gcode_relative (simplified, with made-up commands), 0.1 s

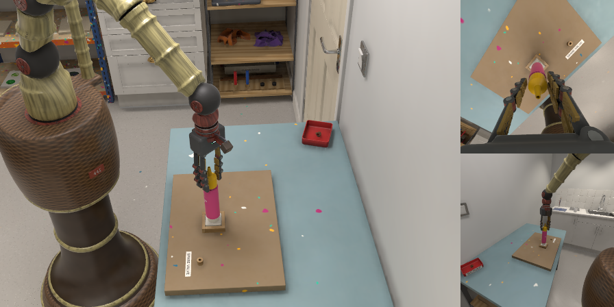R 623 118 225, -1 -1 -100, -8 -100 1, 47. Base. Camera 1429 -667 1275, -52 56 -65, 76 65 -4

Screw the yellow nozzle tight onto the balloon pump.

G91 G1 X0.0 Y0.0 Z0.0 A0.0 B0.0 C0.0 S27.9
